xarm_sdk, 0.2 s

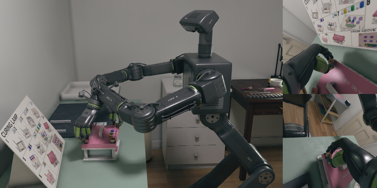R 455 31 104, 0 0 -100, -71 71 0, 15, tips 13 32 124, 24 61 125, 6 63 124, -9 40 59, -21 40 53. L 587 190 105, 0 0 -100, -58 -82 0, 15, tips 16 -32 124, 23 -61 125, 6 -63 125, -10 -40 60, -21 -40 55. Base. Camera 357 1273 661, -2 -95 -31, -100 3 -2
right.set_servo_cartesian([455.2, 31.4, 103.5, 180.0, -0.1, -134.9])
right.set_gripper_position(137)
right.move_thumb(13.0, 31.7, 123.6)
right.move_index(23.8, 61.2, 125.0)
right.move_middle(6.2, 63.0, 124.4)
right.move_ring(-9.4, 39.7, 59.0)
right.move_little(-21.1, 39.5, 53.4)
left.set_servo_cartesian([586.8, 190.1, 104.7, -179.8, 0.1, -35.1])
left.set_gripper_position(134)
left.move_thumb(15.9, -31.9, 123.7)
left.move_index(23.3, -61.4, 125.1)
left.move_middle(5.5, -62.6, 125.0)
left.move_ring(-9.7, -40.3, 60.3)
left.move_little(-21.0, -39.9, 54.8)
base.move(0.0, 0.0, 0.0)

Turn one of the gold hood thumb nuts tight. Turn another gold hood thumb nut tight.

right.set_servo_cartesian([456.2, 31.6, 104.6, 179.5, 0.1, -150.5])
right.set_gripper_position(4)
right.move_thumb(18.9, 55.2, 114.6)
right.move_index(21.8, 49.3, 120.5)
right.move_middle(5.6, 53.1, 119.9)
right.move_ring(-9.5, 40.7, 57.5)
right.move_little(-21.1, 40.5, 52.1)
left.set_servo_cartesian([586.6, 190.5, 105.1, -179.8, 0.1, -35.1])
left.set_gripper_position(3)
left.move_thumb(17.8, -56.4, 113.7)
left.move_index(21.4, -48.9, 120.8)
left.move_middle(5.5, -49.4, 118.8)
left.move_ring(-9.7, -40.8, 57.6)
left.move_little(-20.8, -40.1, 53.5)
base.move(0.0, 0.1, 0.0)
